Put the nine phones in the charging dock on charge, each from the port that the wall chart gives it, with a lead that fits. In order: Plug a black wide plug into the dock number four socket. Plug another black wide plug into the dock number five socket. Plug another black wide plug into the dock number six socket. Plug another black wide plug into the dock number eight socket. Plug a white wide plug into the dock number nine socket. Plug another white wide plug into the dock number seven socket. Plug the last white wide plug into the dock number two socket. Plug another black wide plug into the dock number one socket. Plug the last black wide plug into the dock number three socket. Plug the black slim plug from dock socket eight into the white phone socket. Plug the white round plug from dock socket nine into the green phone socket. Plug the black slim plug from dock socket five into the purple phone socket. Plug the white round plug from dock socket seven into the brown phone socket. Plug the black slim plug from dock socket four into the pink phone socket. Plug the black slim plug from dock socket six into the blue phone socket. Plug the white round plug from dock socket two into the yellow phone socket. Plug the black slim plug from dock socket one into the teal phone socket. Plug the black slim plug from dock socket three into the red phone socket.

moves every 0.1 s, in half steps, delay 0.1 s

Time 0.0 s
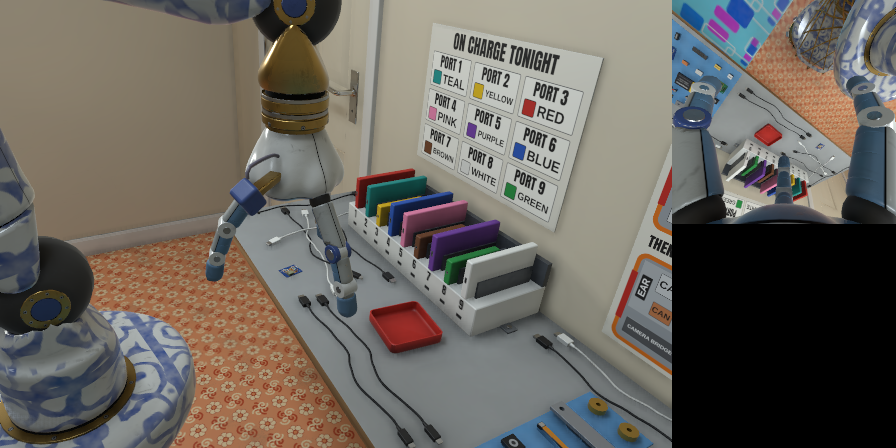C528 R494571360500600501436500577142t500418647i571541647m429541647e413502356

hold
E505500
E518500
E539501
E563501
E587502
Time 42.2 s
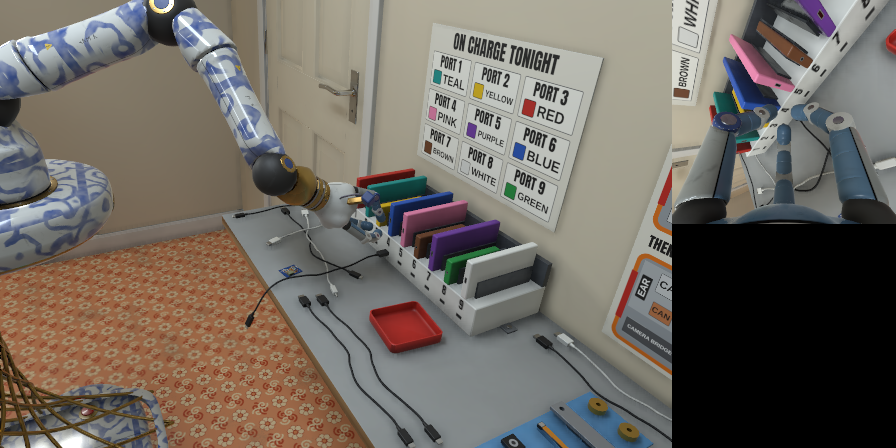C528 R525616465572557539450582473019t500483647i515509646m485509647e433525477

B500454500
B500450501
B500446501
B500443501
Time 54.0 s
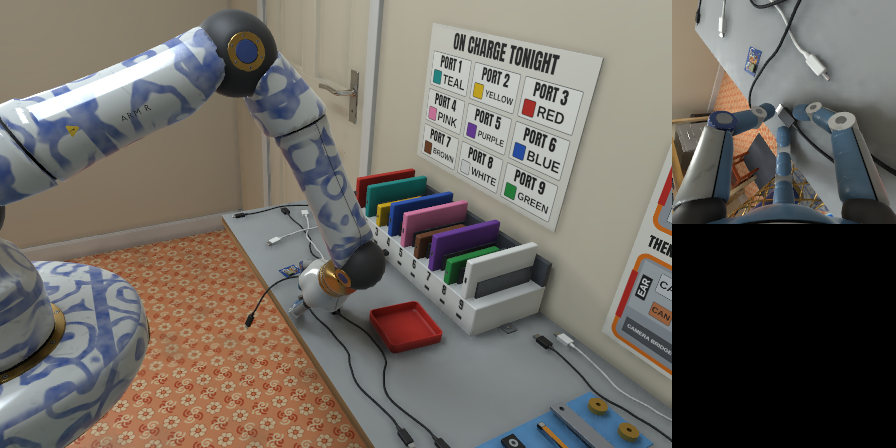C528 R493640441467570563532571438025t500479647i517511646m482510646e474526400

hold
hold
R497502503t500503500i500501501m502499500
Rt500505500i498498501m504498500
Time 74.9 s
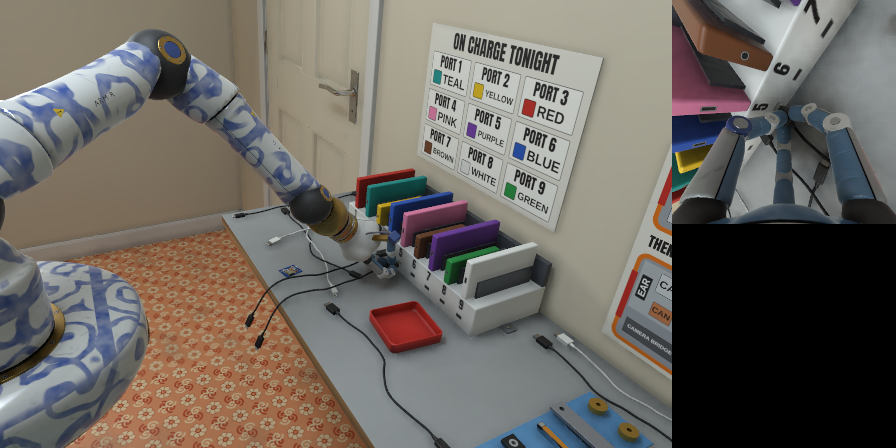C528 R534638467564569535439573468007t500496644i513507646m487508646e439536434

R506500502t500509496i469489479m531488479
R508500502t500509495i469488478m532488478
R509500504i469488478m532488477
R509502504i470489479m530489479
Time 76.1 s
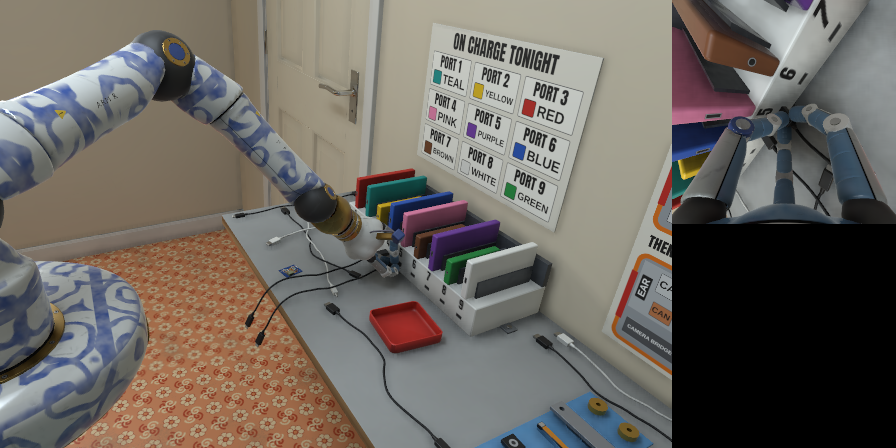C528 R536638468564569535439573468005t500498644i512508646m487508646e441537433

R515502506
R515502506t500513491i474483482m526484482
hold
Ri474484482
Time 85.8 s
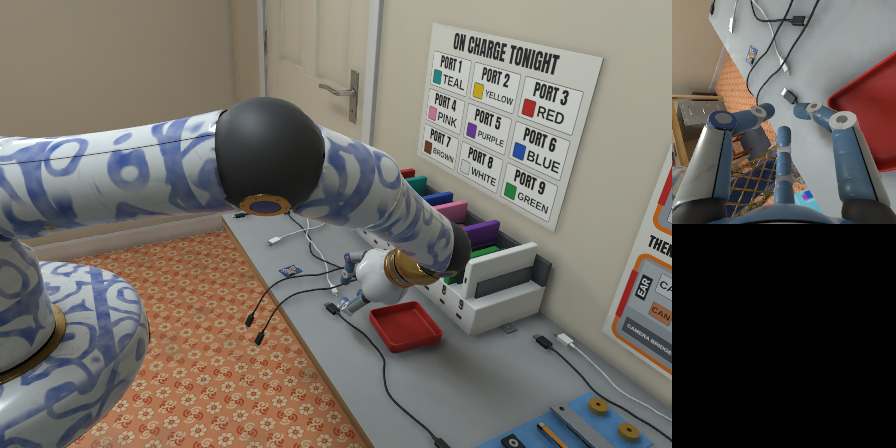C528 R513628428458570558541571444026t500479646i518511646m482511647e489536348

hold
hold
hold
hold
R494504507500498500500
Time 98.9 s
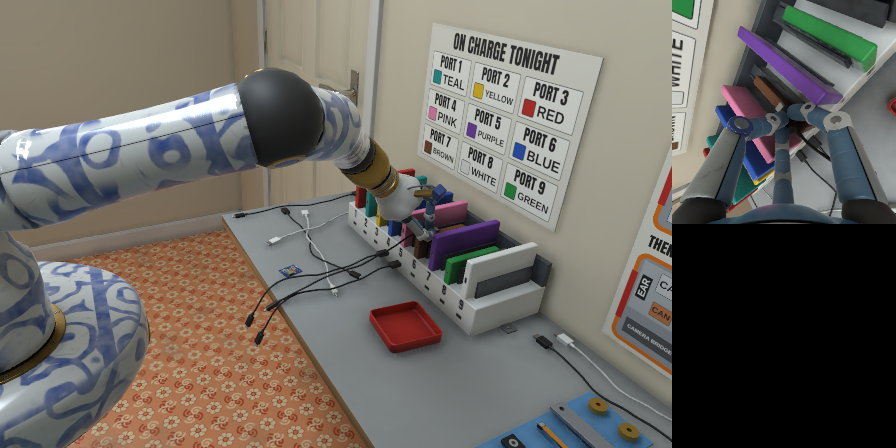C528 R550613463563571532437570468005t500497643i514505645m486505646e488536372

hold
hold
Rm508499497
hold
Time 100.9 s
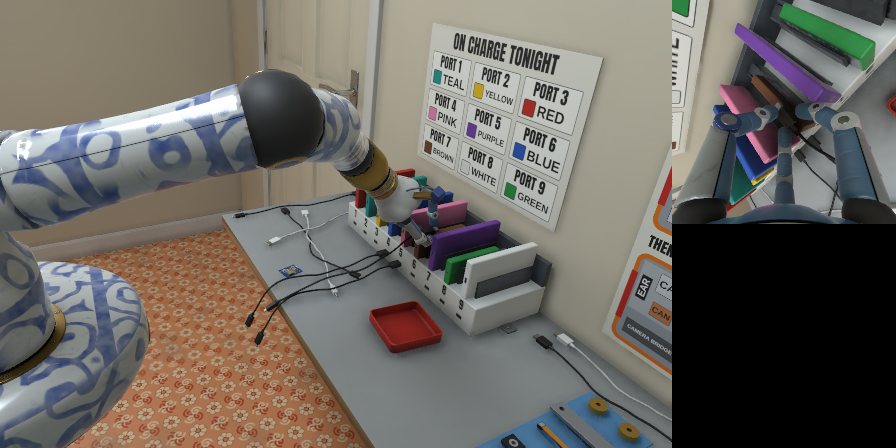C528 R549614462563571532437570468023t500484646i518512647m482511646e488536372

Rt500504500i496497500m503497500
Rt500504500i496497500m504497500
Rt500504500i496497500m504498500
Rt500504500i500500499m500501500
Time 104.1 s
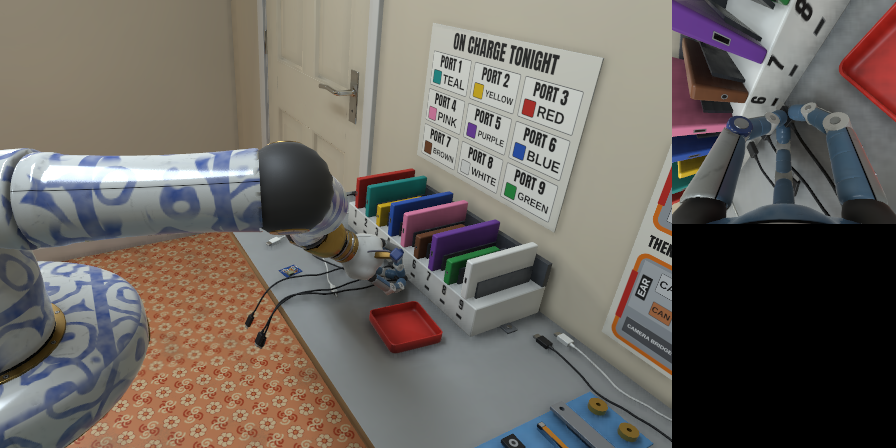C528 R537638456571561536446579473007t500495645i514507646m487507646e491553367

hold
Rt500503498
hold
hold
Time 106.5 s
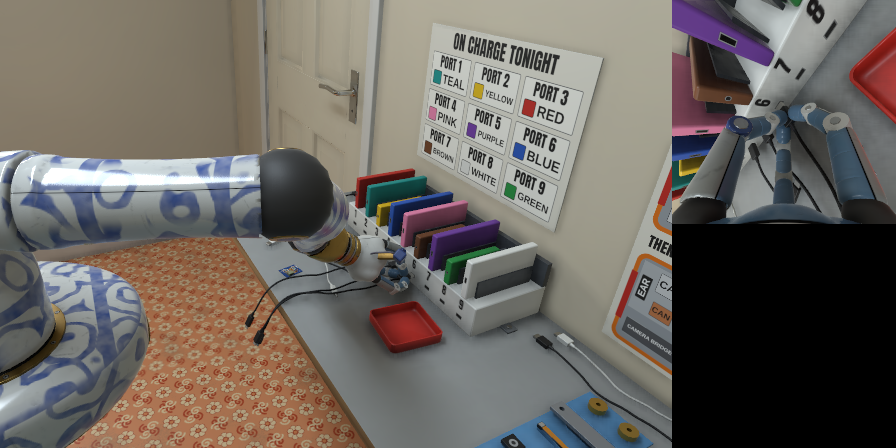C528 R539637457572557539450582472007t500496645i513507646m487507646e491554367

R502500501
hold
R501502502t500502499
hold
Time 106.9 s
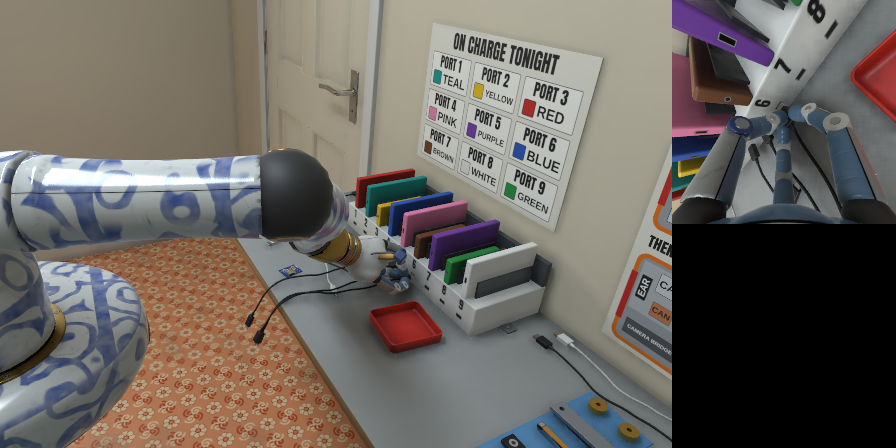C528 R539638457572557539450582472007t500496645i513507646m487507646e491554367

hold
R500502500
R501502502
hold
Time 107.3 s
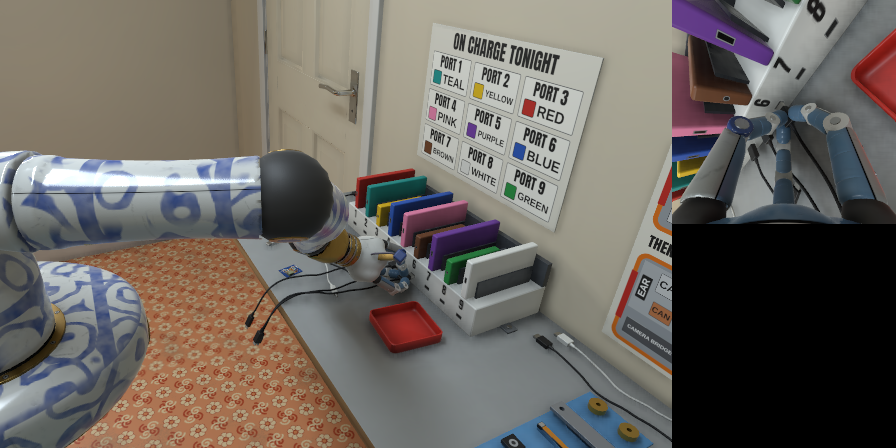C528 R539638458572557539450582472007t500496645i513507646m487507646e491555367

R504498501t500501499
Rm519496490
R506498502
Rt500501500
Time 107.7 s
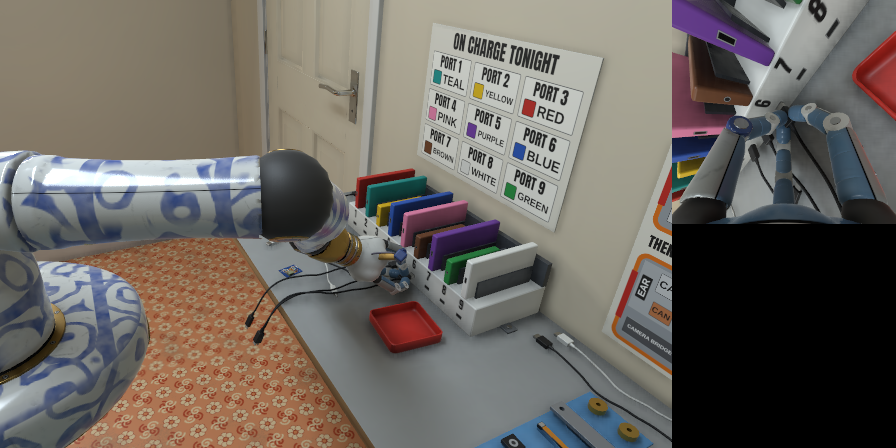C528 R539638458572557539450582472007t500496644i513507646m487507646e491555367

hold
R504500501
hold
hold
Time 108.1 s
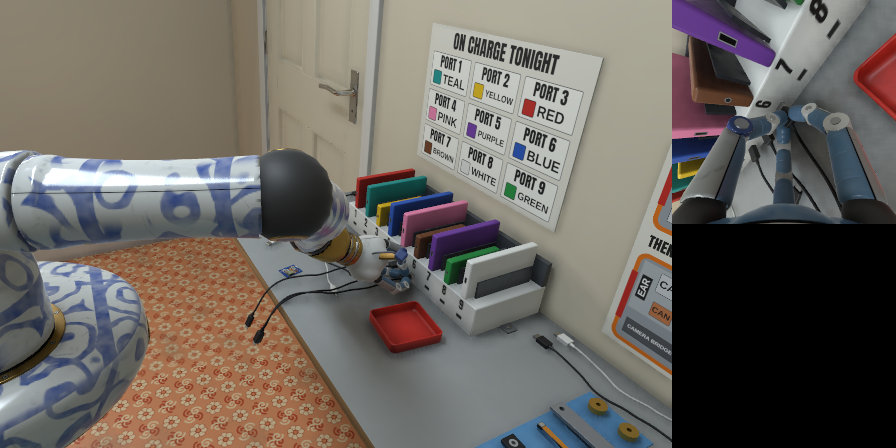C528 R539638458572557539450582472007t500496645i513507646m487507646e491555367

Rt500503499i476493486m523494487
R506500502t500509494i470489479m529490480
R507500504t500510494i469489478m530490479
R507500504t500509495
R509500504t500507496i471490480m529490481
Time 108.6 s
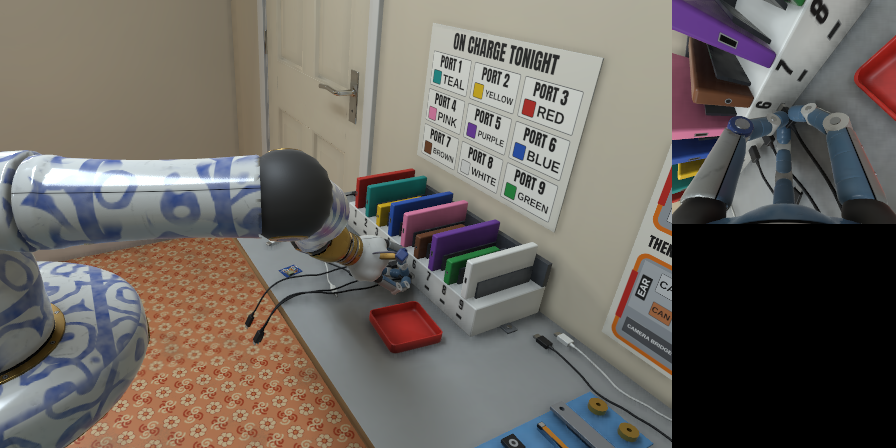C528 R540638458572557539450582472005t500498644i513507645m487507646e491555368

R511500505
R511500505
R513500506
R513500506m530491480
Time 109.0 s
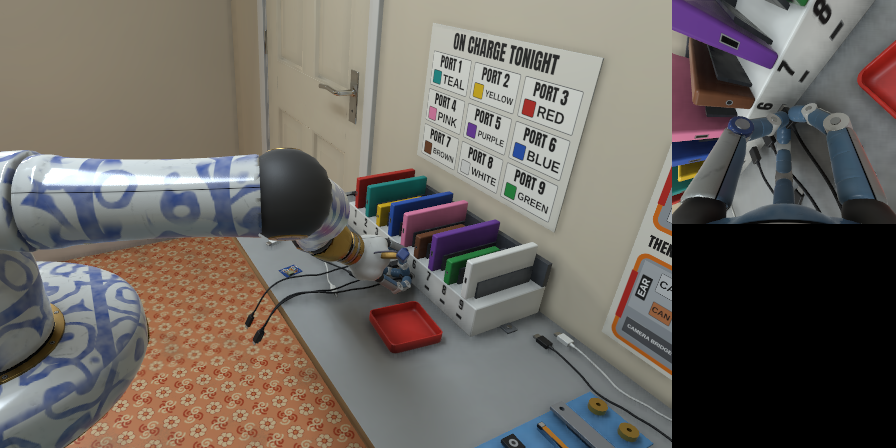C528 R540638458572557539450582472005t500498643i513507645m487507646e491555368

R515500506t500506497
R517500507
R515502506
R513500506t500505497i470489480
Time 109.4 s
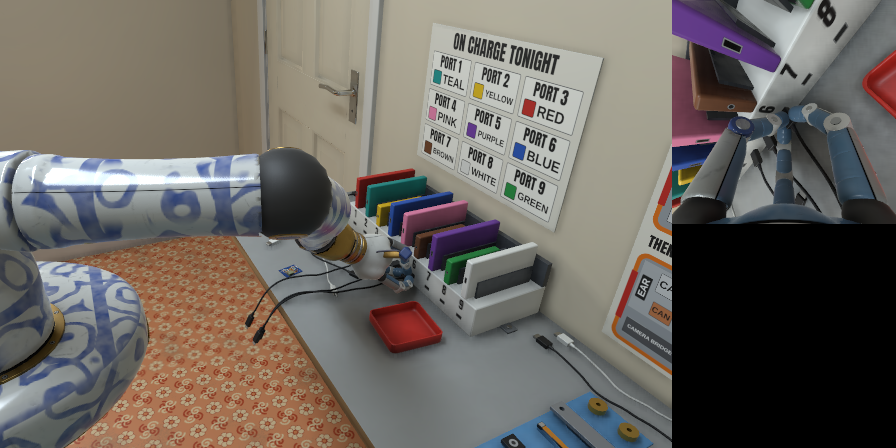C528 R541638459572557539450582472005t500498643i513508645m488508646e491555368

R514502508
hold
Rt500513491i475485483m524484483
hold
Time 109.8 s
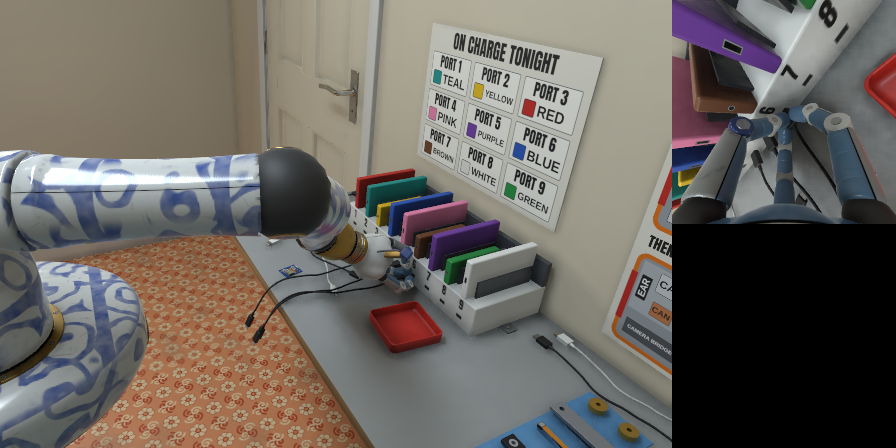C528 R542637459572558539450582472005t500499643i513508645m488509645e491555369

hold
R505502503t500513490i470485478m529484478
R504502501t500513491i473486481m527486481
Rt500505497i490495495m510495495
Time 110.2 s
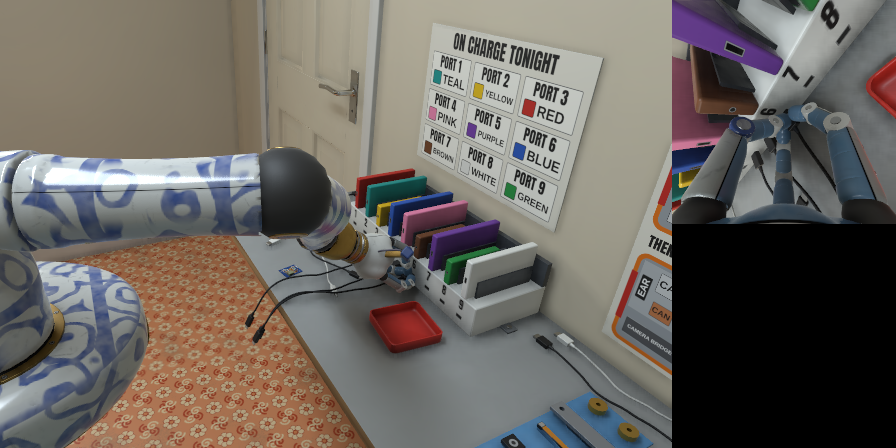C528 R542637459572557539450582472004t500501642i513506645m488506645e491555369

Rt500499500i500501500m500501500
R503502503i501501500m499501500
Rt500498500i501501500m499501500
Ri501501500m499501500
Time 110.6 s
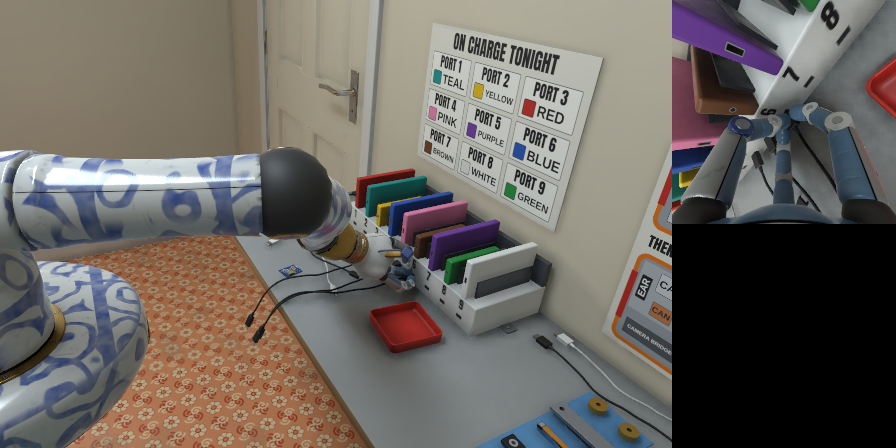C528 R542637459572557539450582472006t500500642i515508646m486508646e491555369

Rt500497501
hold
hold
R498498499t500499500
R495494497m502499500
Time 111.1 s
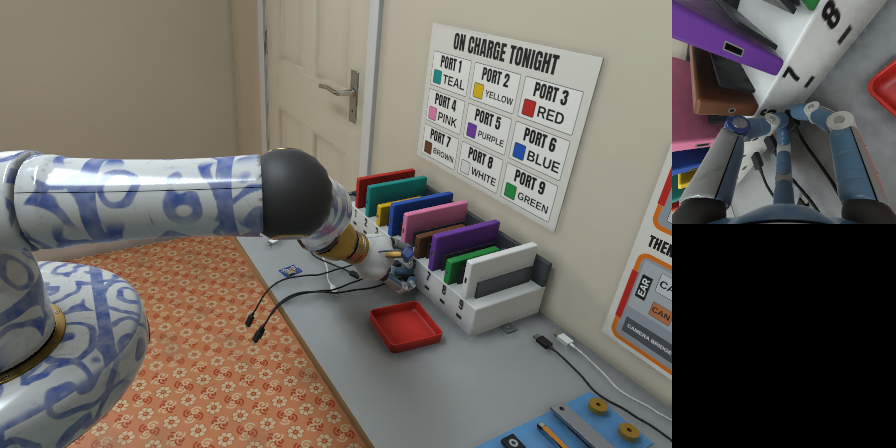C528 R542637459572557539450582472010t500497642i516508646m485508646e491555369

R491488496m503498500
R485484494t500499500i501500500m502499500
R484482492m502499499
R482480491t500496501m500500499
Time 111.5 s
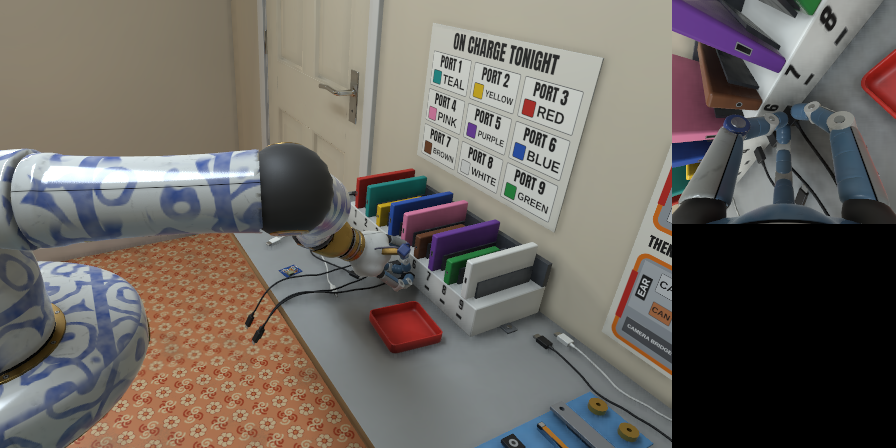C528 R540635458572557540450582472009t500496642i517508646m487507646e491553368

R486480492t500491503i500501500m499501500
R487484493t500490504i499501501
Rt500492503i498500501m498501501
R498498499t500495502
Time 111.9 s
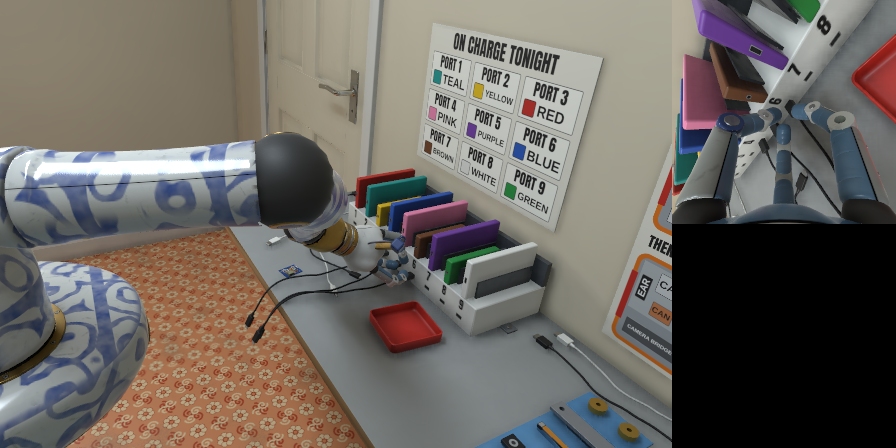C528 R537631456572557540450582472016t500487645i517509646m486508646e491550365

Rt500497501m499501501
hold
Rt500499500
Rt500499500
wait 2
R491486496
R482472491
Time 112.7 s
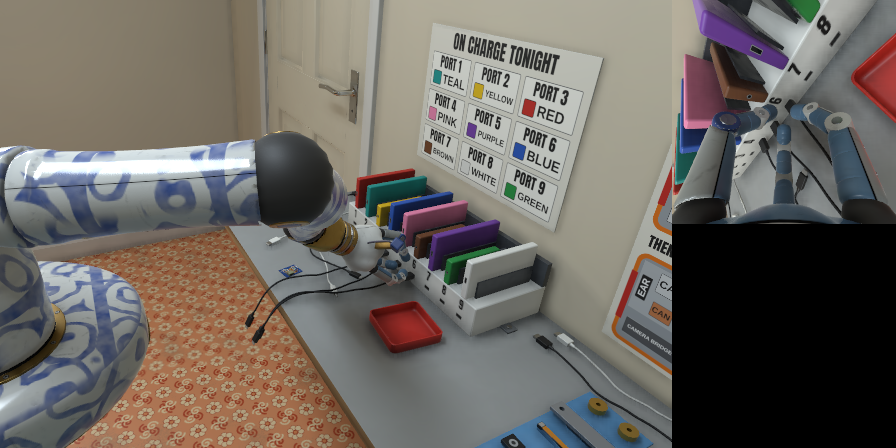C528 R537631456572557539450582472019t500482647i515509647m485509647e491549365

R476458488
R473452487t500501500
R473448487
R476448488
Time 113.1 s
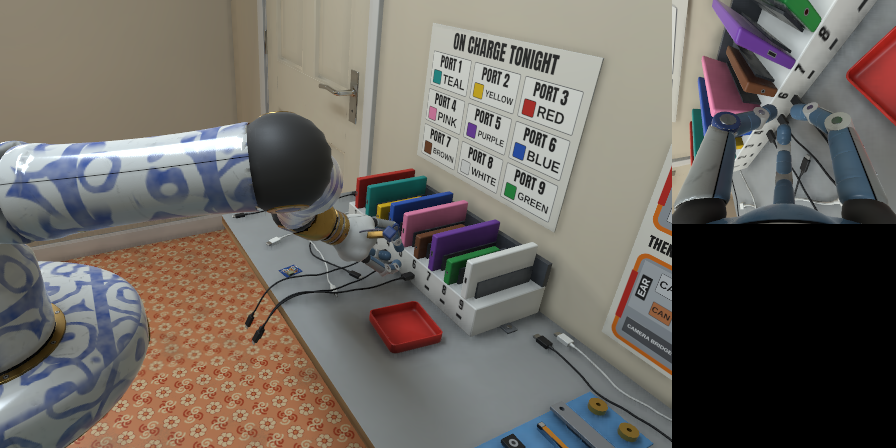C528 R532624454572557540451582472019t500483647i515509647m485509647e490542362

R480452491
R486462492
R493480496
R498492499
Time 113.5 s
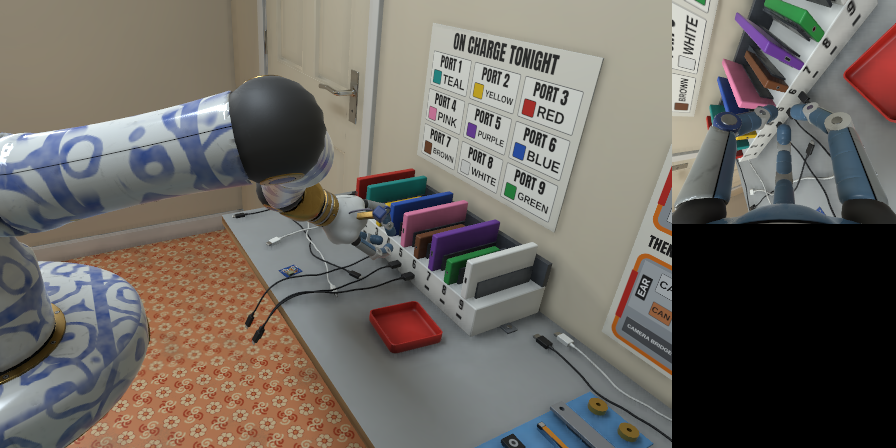C528 R528614452572557540451582472018t500483647i515509647m485509647e489534359

hold
hold
hold
R503504497499502502500
R513514491497510505500
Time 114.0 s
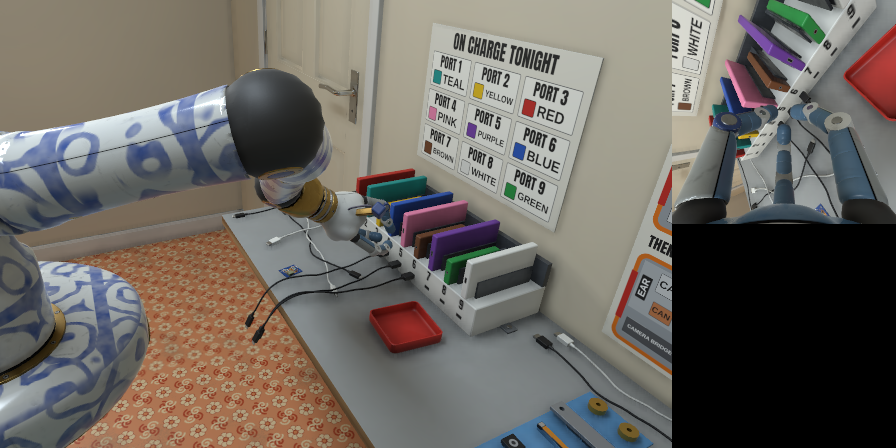C528 R527613451572557539451582472018t500483647i515509647m485509647e488533359

R525526482495524511500
R534536472494536515500e498498539
R539540463493546519500e494494552
R538538458492556521500e491494564
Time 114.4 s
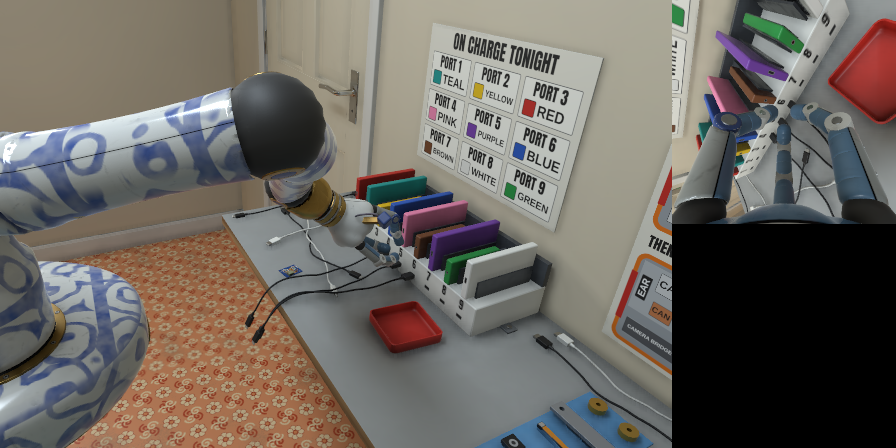C528 R532618447573563526441577478018t500483647i515509647m485509647e489534363

R530536458494566523500e489496572
R518526463498574522500e483494578
R505514474502576523500e478494583
R489502493506576522500e474496582
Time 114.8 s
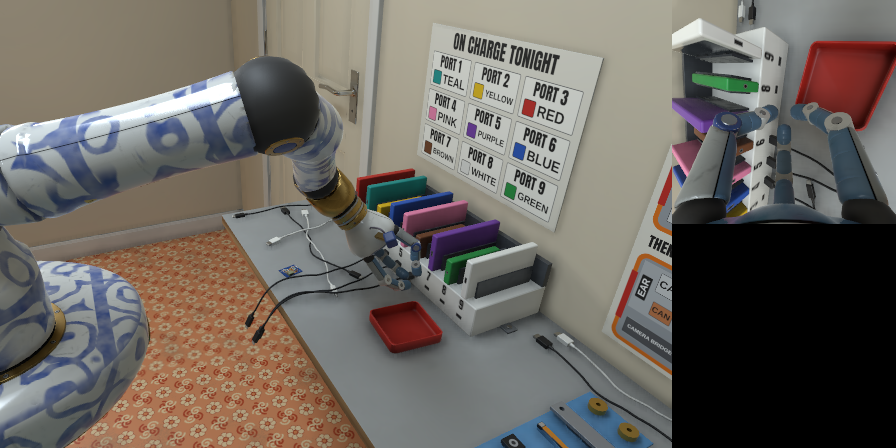C528 R538627438566575492425566507018t500483647i515508647m485509647e486533377

R474490514509574521500e471500579
R463482532513568520500e467498576
R456476548516560517500e467500570
R454470558519552515500e468496560
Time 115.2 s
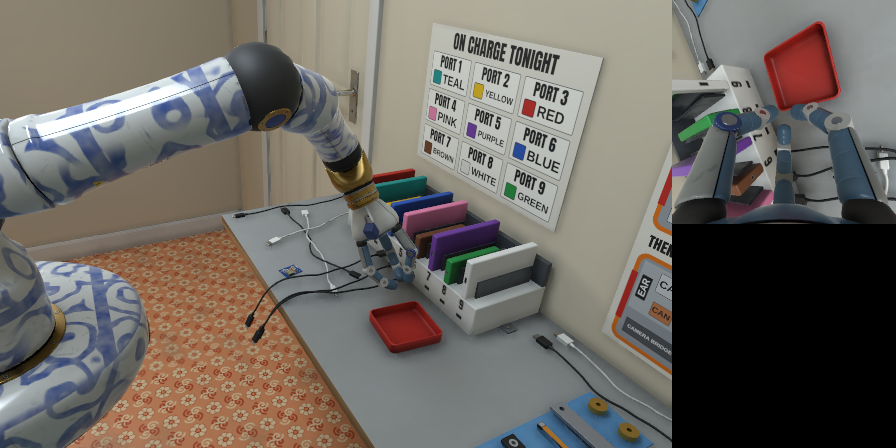C528 R533626439542585469431552550018t500483647i515508647m485509647e480532393

R455472561519544515500e470498550
R463474554515532512500e475500539
R472480542512522509500e483502526
R483486525507512506500e490500514
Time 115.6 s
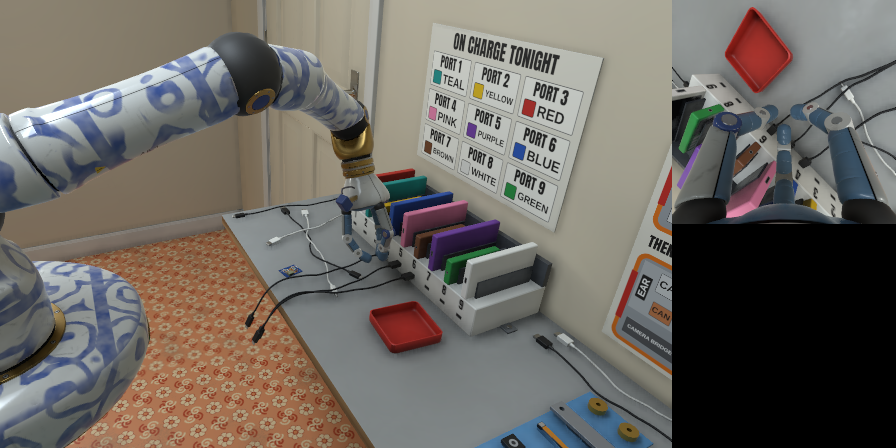C528 R523621451522592469446538575018t500483647i515508647m485509647e474532404

R494494509
hold
hold
hold
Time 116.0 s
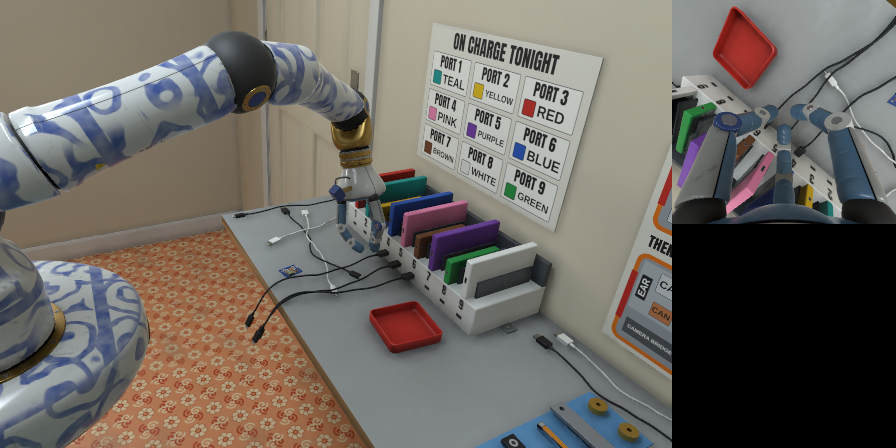C528 R521619454518594471450535579018t500483647i515508647m485509647e472532406

R500520500502500501500
R498542499
R497560497
R496568499499500502500
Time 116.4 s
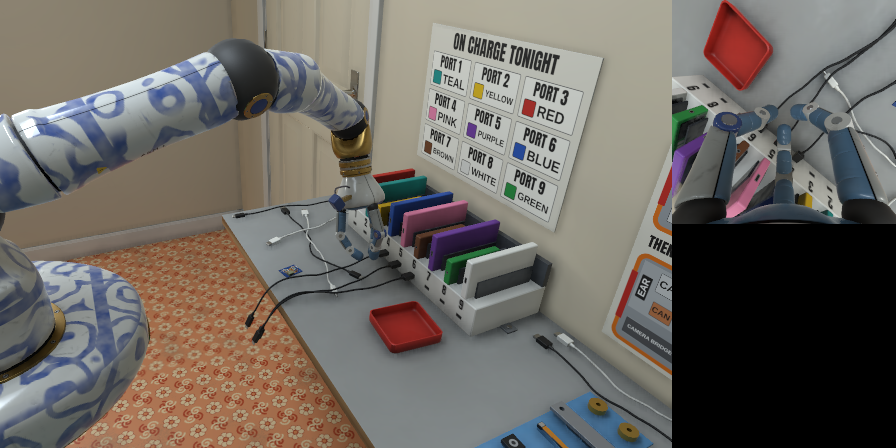C528 R521625454518594471450534580018t500483647i515508647m485509647e473534406

R498562499
R498554499502500501500
R497544497
R495536495
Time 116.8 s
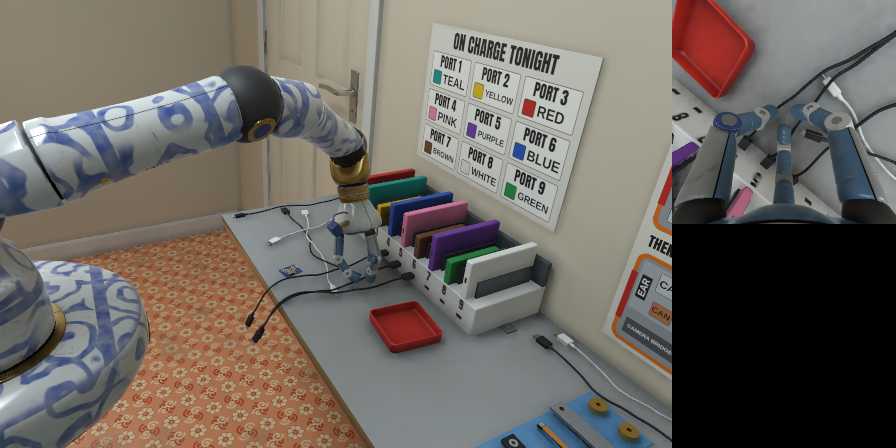C528 R520638454517594471449533580018t500483647i515508647m485509647e474542408

R490522491
R483508485
R478502480
R478502480m501501500
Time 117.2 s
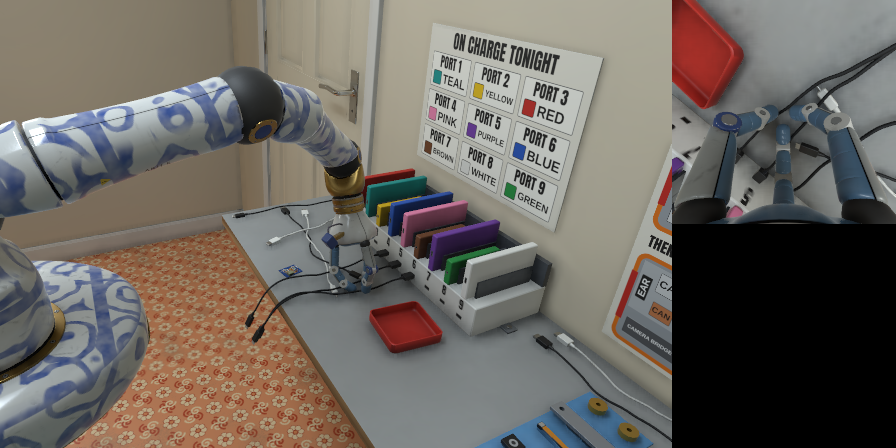C528 R517642452518594472450533580017t500483647i514508646m485508646e475542407

R478502480
R478502480
R478502480m501502501
R477502479i503502501
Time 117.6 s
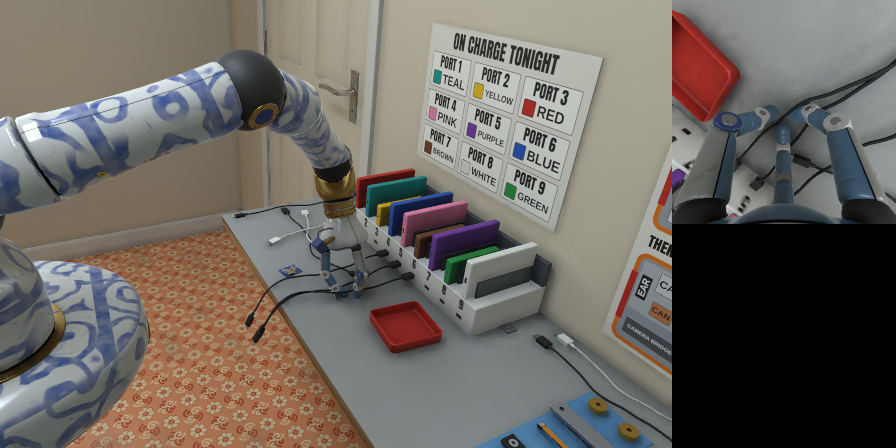C528 R513642448518594472450533580016t500483647i513507646m485507646e475537404

R477502479
R478502480m500503501
R478502480i503502502
R479502478
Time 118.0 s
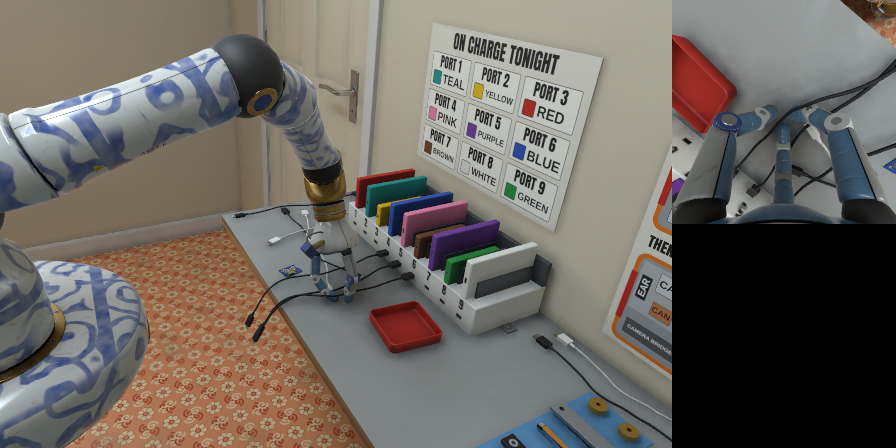C528 R509642444518594472450533580016t500483647i514508646m486507646e475532402

R479502478i504502502m500503501
R478502480m500503501
R477502479
R477504479
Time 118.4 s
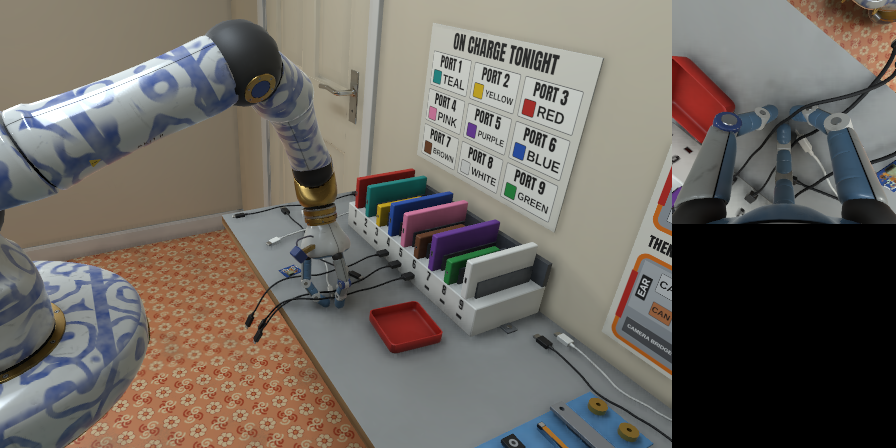C528 R504641440518594472450533580016t500483647i513508646m486508647e475528400

R478504480i505502502m499503501
R478502480
R482500483
R487494486m500503500
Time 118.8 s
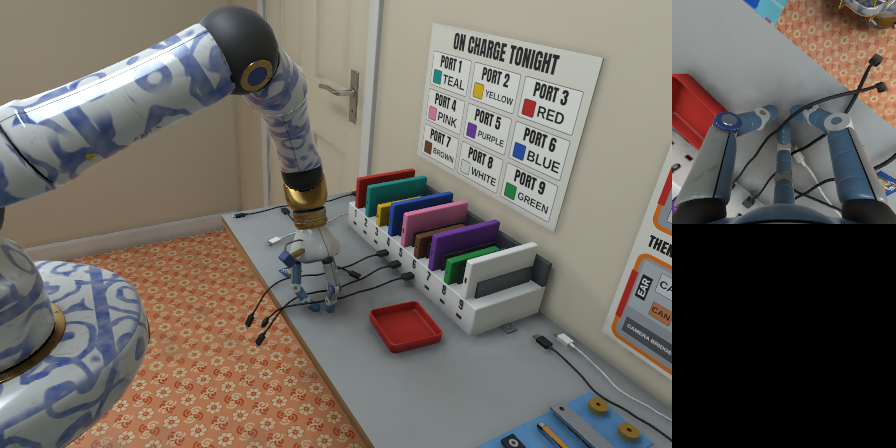C528 R500641436518594472450533580018t500483647i514509647m485509647e474524399

R495482495
R501468502m500500499
R501458502i498499499m500498500
R500456500i497498499
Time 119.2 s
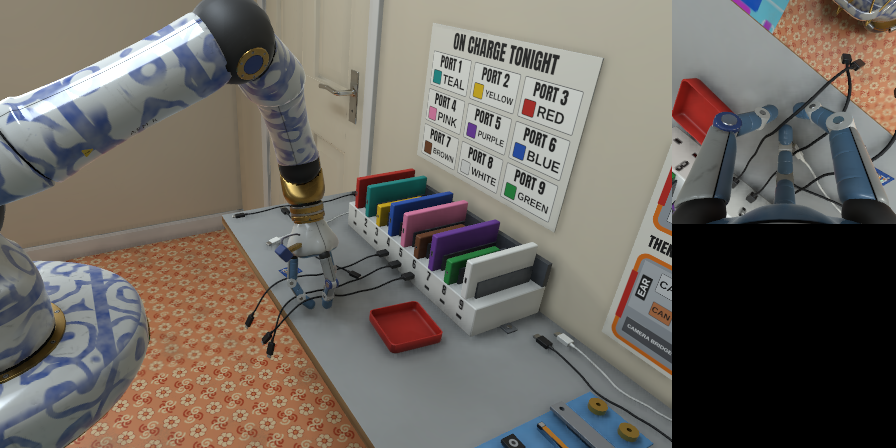C528 R499637435518594472450533580021t500483647i518510648m486511647e473521397

R501470498
Ri498499499m500499500
hold
hold
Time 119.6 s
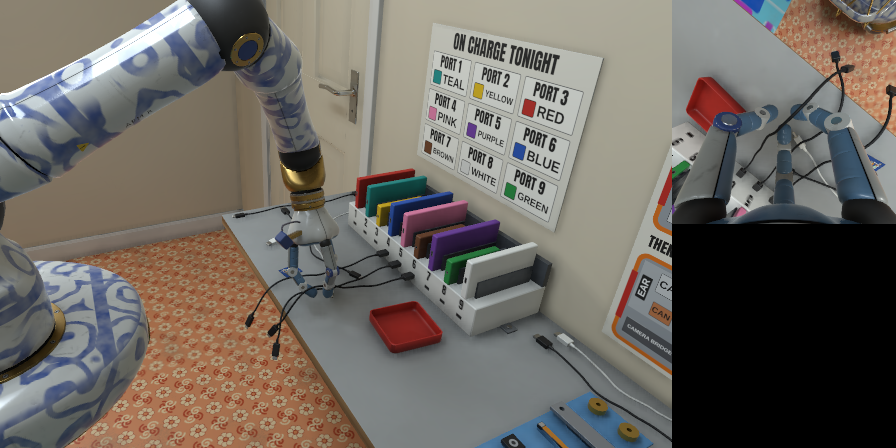C528 R499632435517594472450533580018t500483647i515509647m485509647e472517395

hold
hold
hold
hold
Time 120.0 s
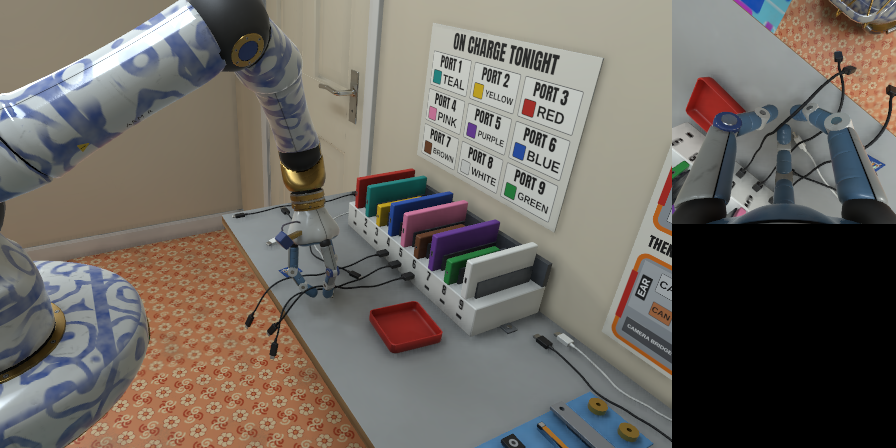C528 R499632435517594472450533580018t500483647i514509647m485509647e472517395

hold
hold
R507496498500494500500
R516494496500486500500
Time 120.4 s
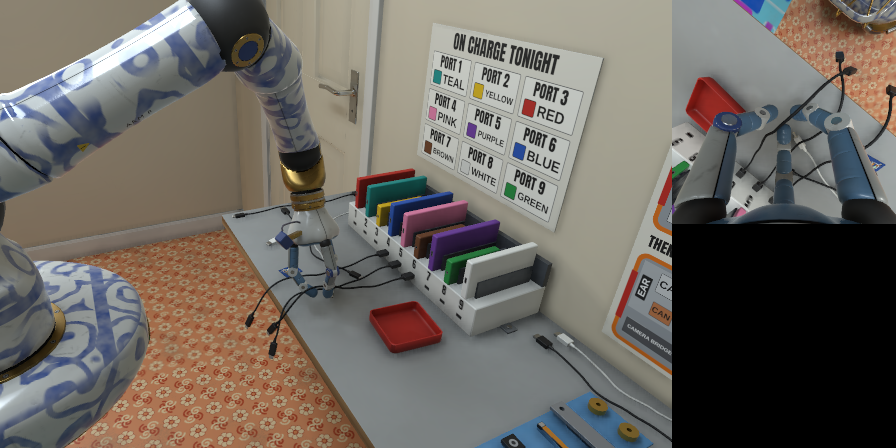C528 R499632435517594472449533579018t500483647i514509647m485509647e472517396

R523490492500476500500
R526488488500470500500
R531486485500466500500
R535484484500464500500
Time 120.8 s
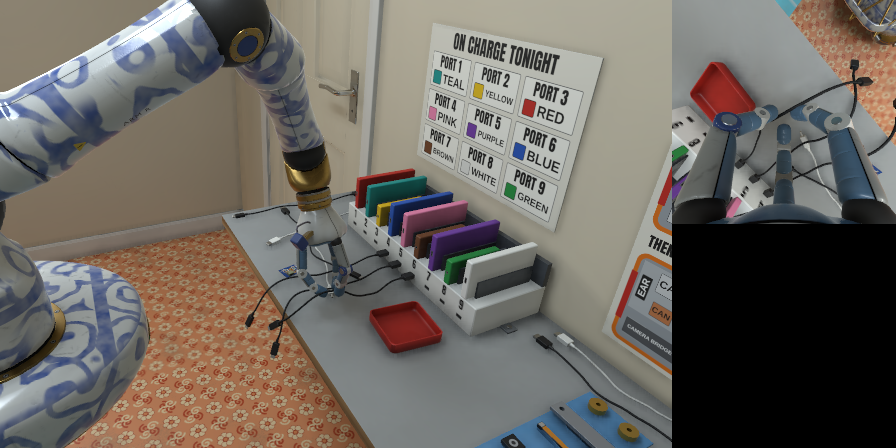C528 R505630433522594475436533569018t500483647i514509647m485509647e473516393

R537484485501462498500
R539484485501460498500
R540482484500460500500
R538482483500462500500
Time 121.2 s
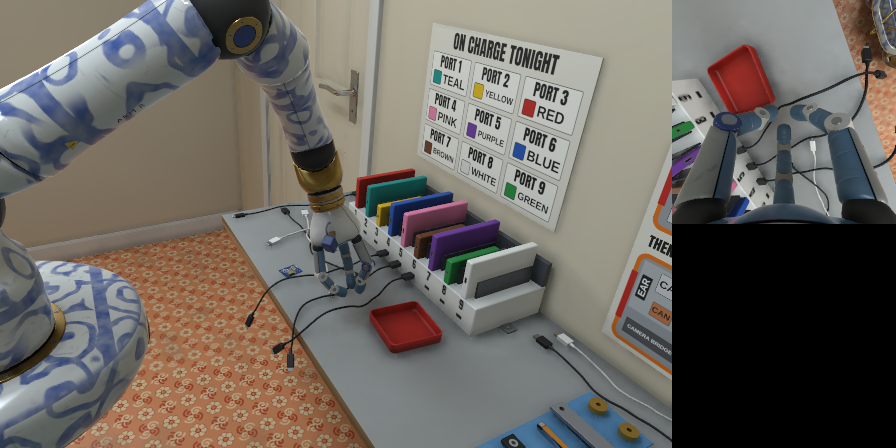C528 R513626430529594483419533548018t500483647i514509647m485509647e473512386

R537484485501462498500
R537484485501460498500
R538484483500460500500e510496455
R538484483500462500500e510500453
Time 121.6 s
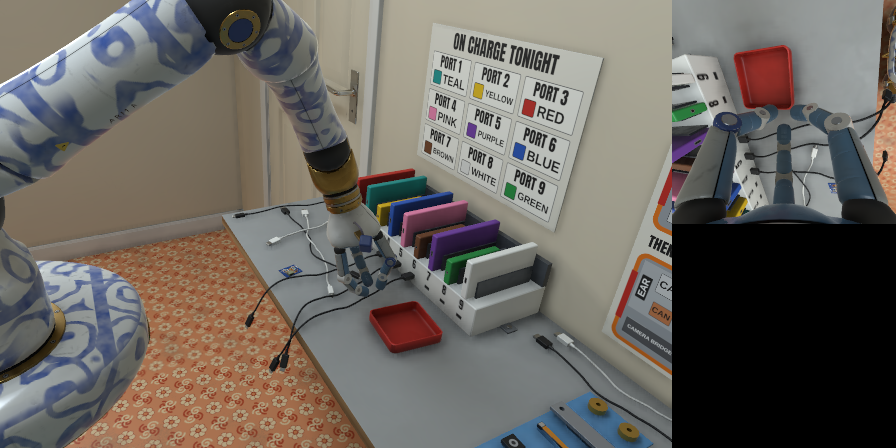C528 R521623427533594492409533523018t500483647i514509647m485509647e475510379

R537484485500462500500
R539484485502462499500
R540490484502462499500
R537502485500462500500
